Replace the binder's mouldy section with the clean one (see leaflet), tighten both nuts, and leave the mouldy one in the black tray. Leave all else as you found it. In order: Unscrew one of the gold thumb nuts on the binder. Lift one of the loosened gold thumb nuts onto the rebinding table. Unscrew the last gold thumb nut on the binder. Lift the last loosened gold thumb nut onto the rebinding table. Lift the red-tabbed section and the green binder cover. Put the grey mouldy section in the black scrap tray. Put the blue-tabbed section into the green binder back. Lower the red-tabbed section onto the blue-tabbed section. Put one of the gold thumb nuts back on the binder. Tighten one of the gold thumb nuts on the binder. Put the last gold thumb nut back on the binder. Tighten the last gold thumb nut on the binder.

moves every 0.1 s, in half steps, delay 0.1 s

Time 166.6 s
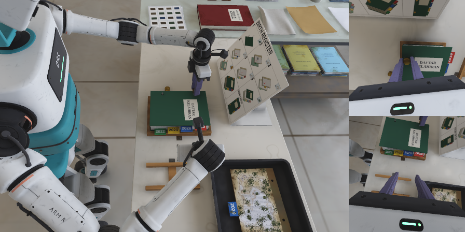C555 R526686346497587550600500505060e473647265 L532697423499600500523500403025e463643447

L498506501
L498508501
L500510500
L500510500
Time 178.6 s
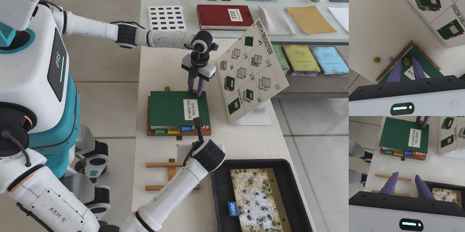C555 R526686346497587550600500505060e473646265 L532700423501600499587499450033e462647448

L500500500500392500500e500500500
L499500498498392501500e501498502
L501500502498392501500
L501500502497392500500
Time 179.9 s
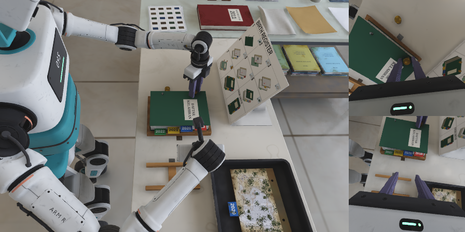C555 R526686346497587550600500505060e473647265 L532700423501600500563500577026e461648446

hold
hold
L500500500500500500492
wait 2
L501500502500546500500
L501500502501592502500
L501500502503608500500
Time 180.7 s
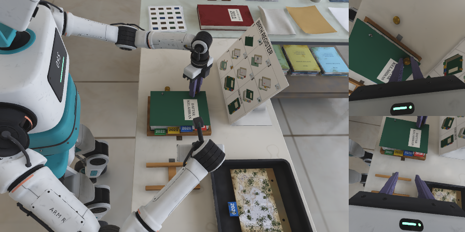C555 R526686346497587550600500505060e473647265 L532700423501600499573500568026e462648447

L501500502502608499500
L501500502502608499500
L501500502502608499500
L501500502502608499500
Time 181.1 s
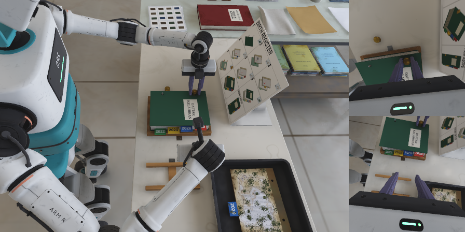C555 R526686346497587550600500505060e473647265 L532700423500600499600500494026e462644450

L501500502502608499500
L501500502502608499500e501494504
L501500502502608499500
L503500500502608499500
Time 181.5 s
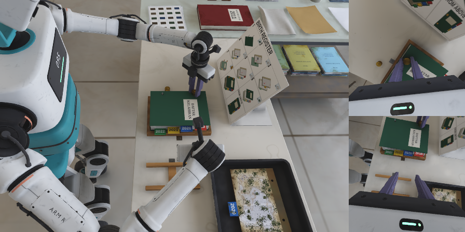C555 R526686346497587550600500505060e473647265 L532700423500600499564499423026e462642451

L503500500502608499500
L503500500502608499500
L503500500502608499500
L503500500502608499500
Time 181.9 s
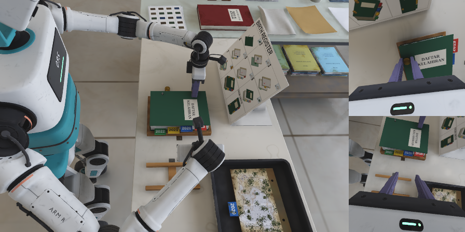C555 R526686346497587550600500505060e473647265 L532700423500600499478499403026e463639453

L503500500502608499500
L503500500502608499500
L503500500502608499500
L503498500502608499500
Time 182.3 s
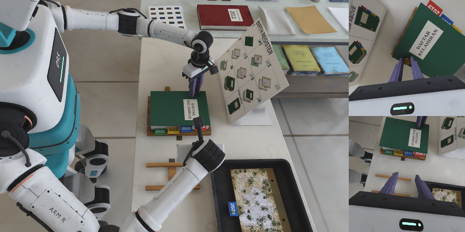C555 R526686346497587550600500505060e473647265 L532700423500600499419499441026e463637454

L503498500502610499500e498498501
L503498500502610499500
L502498499502608499500
L502498499500608497500
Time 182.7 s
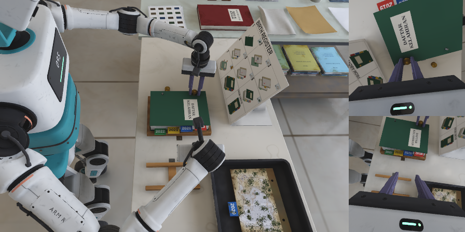C555 R526686346497587550600500505060e473647265 L532700423500600499402500519026e463635454

L500498500500608497500
L500498500502608499500
L500498500502608499500
L500498500502608499500
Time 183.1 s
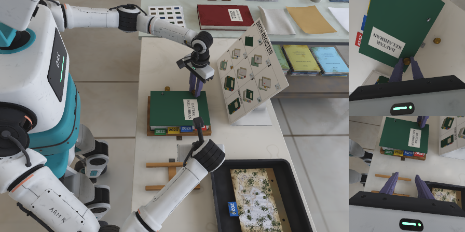C555 R526686346497587550600500505060e473647265 L532700423501600499446501584026e463633456

L500498500503602500510
L501498502503564500508
hold
L500498503500502500500
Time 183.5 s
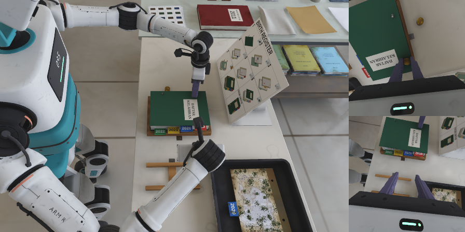C555 R526686346497587550600500505060e473647265 L532700423501600499513501599029e464631456

hold
hold
hold
hold
hold
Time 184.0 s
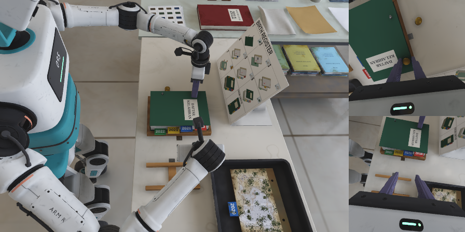C555 R526686346497587550600500505060e473647265 L532700423501600499512501599034e464631456

L500500500500454500500
L500500500500410500500
L499500498500394500500
L500500497497392500500e498516497
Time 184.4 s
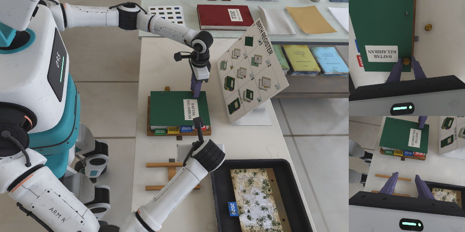C555 R526686346497587550600500505060e473647265 L532700423501600500470500595034e464632456

L502500499497392500500
L500502500498392501500
L500500500500392500500
L500500500500392500500
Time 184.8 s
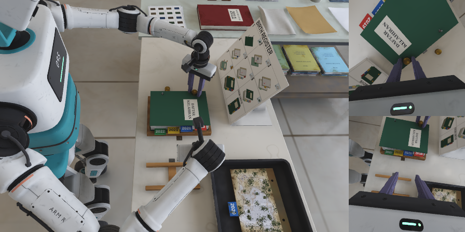C555 R526686346497587550600500505060e473647265 L532700423500600499410501543034e463634455

L500500500499392498500
L500500500499392498500
L500500500498392501500
L500500500498392501500
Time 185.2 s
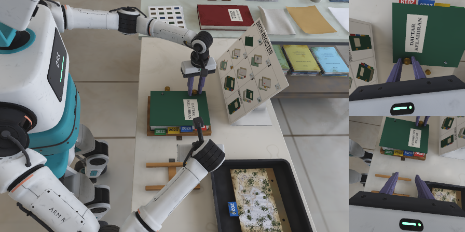C555 R526686346497587550600500505060e473647265 L532700423501600500407501464034e463636455

L500500500499392498500e498516497
L500500500499392498500
L500502500498392501500
L500500500500392500500
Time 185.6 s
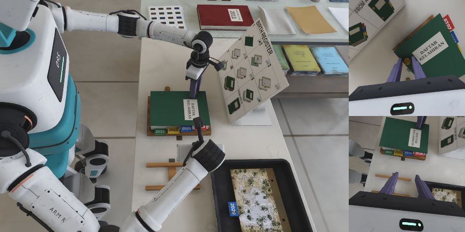C555 R526686346497587550600500505060e473647265 L532700423501600499472499404034e463639453

L499500498500392500500
L500500500499392498500
L500500500499392498500
L500500500498392501500e499514488
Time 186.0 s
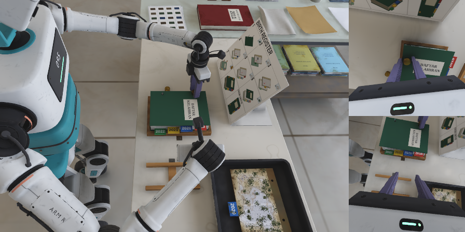C555 R526686346497587550600500505060e473647265 L532700423501600499542499409034e462640453

L502500499498392501500
L500502500500392500500
L500500500500392500500
L499500498498392501500
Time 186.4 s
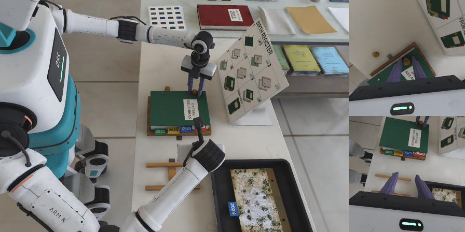C555 R526686346497587550600500505060e473647265 L532700423501600500595499468034e462643451

L500500500500392500500
L500500500500392500500e496518485
L500500500499392498500
L500500500498398501500
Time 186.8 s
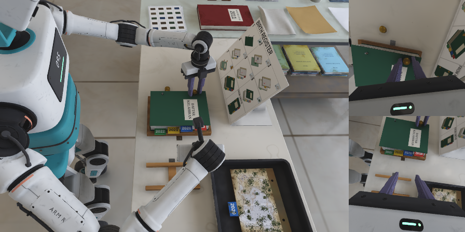C555 R526686346497587550600500505060e473647265 L532700423501600499588500548034e462646448

L500498500500436500500
L500500500500478500500
hold
L500500500500500500487
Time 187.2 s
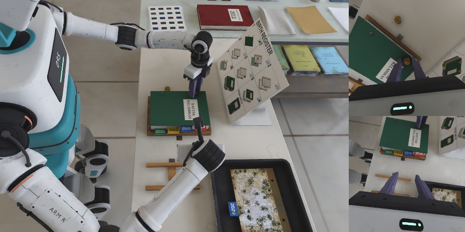C555 R526686346497587550600500505060e473647265 L532700423501600499563500578034e462648446

hold
hold
hold
hold
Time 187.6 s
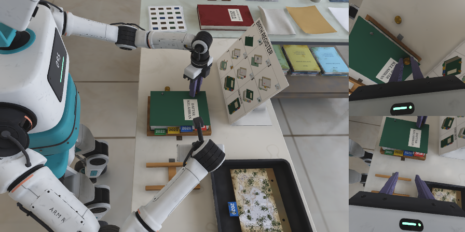C555 R526686346497587550600500505060e473647265 L532700423501600500563500578025e462648446

hold
L500500500500502500493
L500500500500500500504
L500500500500500500500
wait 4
L500500500500546500500
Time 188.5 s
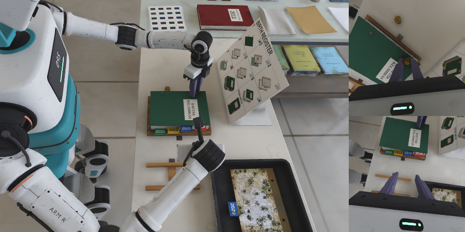C555 R526686346497587550600500505060e473647265 L532700423501600500563500577025e462648446

L500502500500590500500
L501502502503606500500
L501502502503608500500
L501502502502608499500
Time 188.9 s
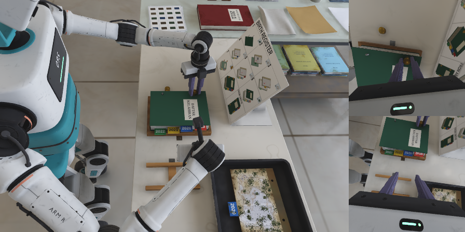C555 R526686346497587550600500505060e473647265 L532700423500600500597500524025e462645448

L501502502500608500500
L501502502502608499500
L501502502502608499500e501494507
L501502502502608499500
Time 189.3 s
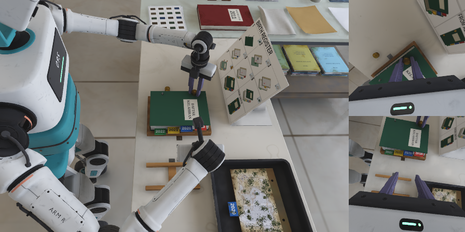C555 R526686346497587550600500505060e473647265 L532700423501600499584499446025e462642451

L501502502502608499500
L501502502502608499500
L503502500503608500500
L503502500503608500500
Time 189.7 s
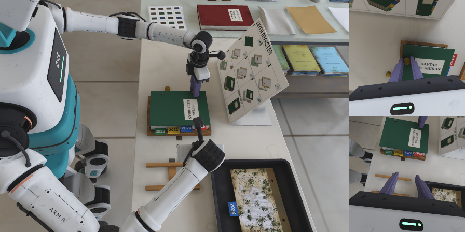C555 R526686346497587550600500505060e473647265 L532700423501600499518499402025e462640453

L503502500500608500500
L503502500500610500500
L503502500502610499500
L503502500502608499500e500496503
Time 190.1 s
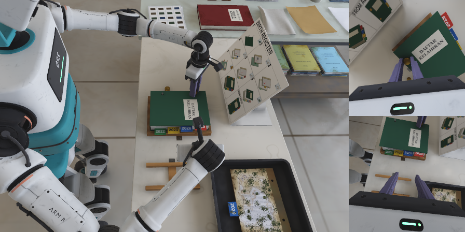C555 R526686346497587550600500505060e473647265 L532700423500600499440499420025e463637454

L503502500502608499500
L503502500502608499500
L503502500502608499500
L503502500502608499500
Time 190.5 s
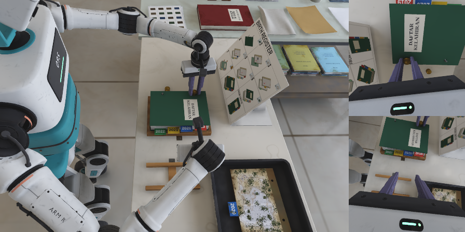C555 R526686346497587550600500505060e473647265 L532700423500600499400500498025e463635455

L502502499502608499500
L500502500502608499500
L500502500502608499500
L500502500502608499500
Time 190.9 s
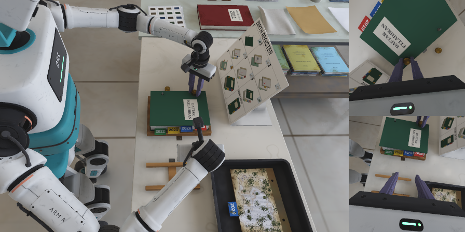C555 R526686346497587550600500505060e473647265 L532700423501600499423501564025e463633455

L500502500501608502500
L500502500501610502500e500500497
L500502500503602500510
L501502502502562499508
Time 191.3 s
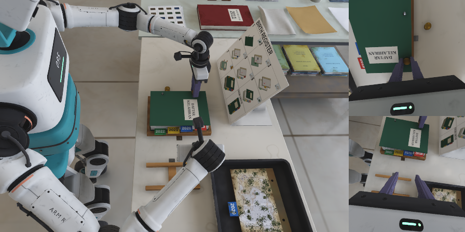C555 R526686346497587550600500505060e473647265 L532700423501600499503501600025e464632456

L501502502500522500500
hold
hold
hold
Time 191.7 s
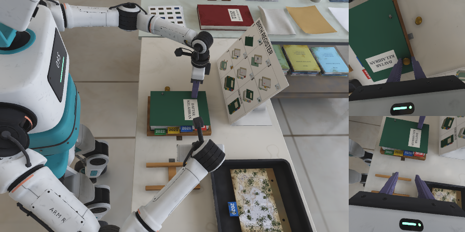C555 R526686346497587550600500505060e473647265 L532701423501600499513501599033e464632456

hold
hold
L500500500500454500500
L500500500500410500500
L499500498500394500500
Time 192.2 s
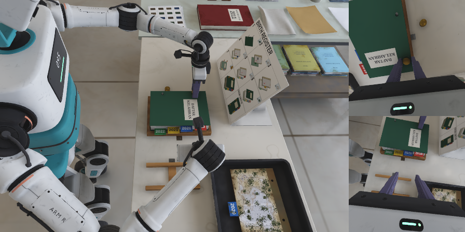C555 R526686346497587550600500505060e473647265 L532700423501600499489501599033e464632456

L499498498497392500500
L500498500497392500500
L500500503500392500500
L500502500500392500500
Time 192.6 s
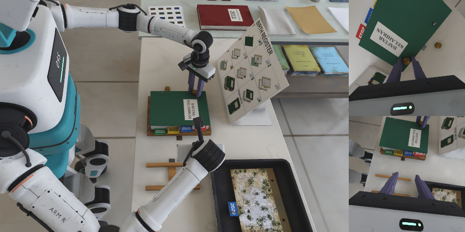C555 R526686346497587550600500505060e473647265 L532700423501600499421501561033e463633456

L500500497497392500500e499512496
L500500500497392500500
L500500500498392501500
L500500500500392500500
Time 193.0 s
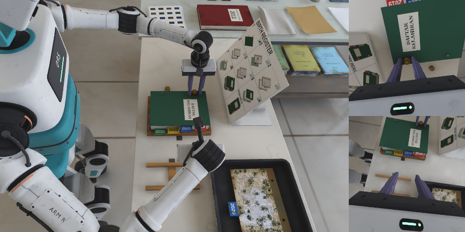C555 R526686346497587550600500505060e473646265 L532700423501600499401501484033e463635455

L500500500500392500500
L500500500499392498500e498516497
L500500500499392498500
L500500500498392501500
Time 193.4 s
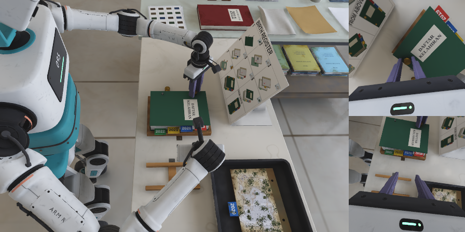C555 R526686346497587550600500505060e473647265 L532700423501600499453500412033e463638454

L500498500498390501500
L500500500500392500500
L500500500500392500500
L499500498499392498500
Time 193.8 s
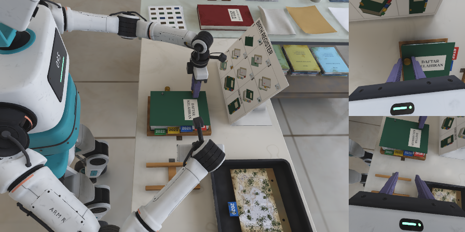C555 R526686346497587550600500505060e473647265 L532700423500600499533499406033e463640452

L500500500499392498500e498518491
L500500500498392501500
L499502498498392501500
L500500500500392500500
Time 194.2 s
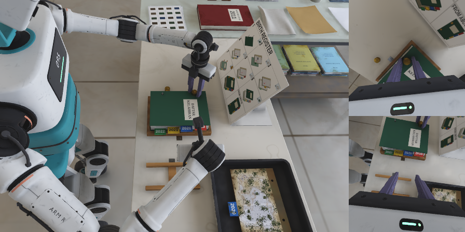C555 R526686346497587550600500505060e473647265 L532700423501600499587499450033e462643451

L502500499500392500500
L500500500500392500500
L500500500500392500500
L500500500497392500500
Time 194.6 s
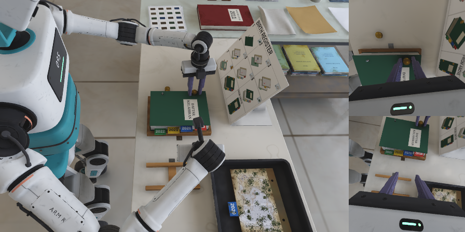C555 R526686346497587550600500505060e473647265 L532700423501600500592499539033e462645449

L500500500497400500500e498518484
L500500500500438500500
L500500500501478502500
hold
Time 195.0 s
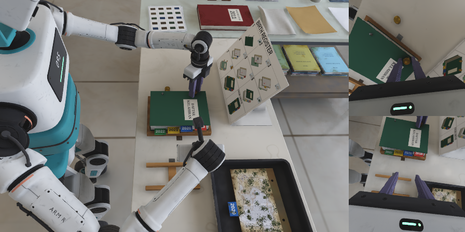C555 R526686346497587550600500505060e473647265 L532700423501600499564500577033e461648447

L500500500500500500487
hold
hold
hold
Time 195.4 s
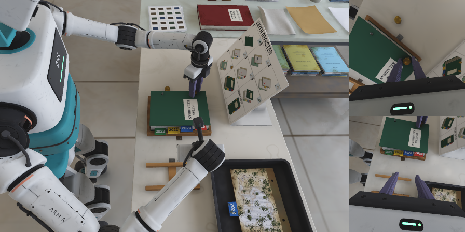C555 R526686346497587550600500505060e473647265 L532700423501600499563500577032e462648446

hold
hold
hold
L500500500500500500493
L500500500500500500504
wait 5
L500500500500546500500
L500500500502592499500
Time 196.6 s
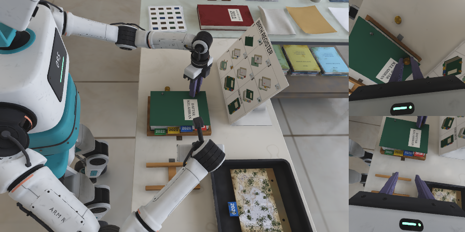C555 R526686346497587550600500505060e473647265 L532700423501600499567500575025e462648446

L501500502502606499500
L501500502502606499500
L501500502502608499500
L501500502502608499500
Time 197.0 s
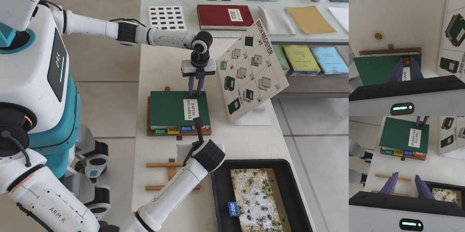C555 R526686346497587550600500505060e473647265 L532700423501600499600499494025e462644450

L501500502502608499500
L501500502502608499500
L501500502502608499500
L501500502502608499500
